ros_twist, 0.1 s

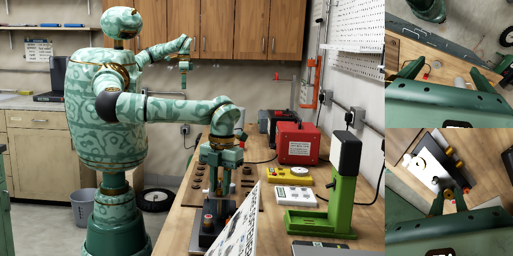R 393 -585 146, 0 0 -100, 81 -59 0, 26. L 309 341 310, 0 0 -100, 0 100 0, 110. Base. Camera 276 -1489 542, 4 97 -24, 100 -4 1

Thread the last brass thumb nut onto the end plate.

right_twist: {linear: {x: 0.000, y: 0.000, z: 0.000}, angular: {x: 0.00, y: 0.00, z: 0.00}}
right_gripper: {position: 0.038}
left_twist: {linear: {x: 0.000, y: 0.000, z: 0.000}, angular: {x: 0.00, y: 0.00, z: 0.00}}
left_gripper: {position: 0.110}
cmd_vel: {linear: {x: 0.000, y: 0.000}, angular: {z: 0.00}}
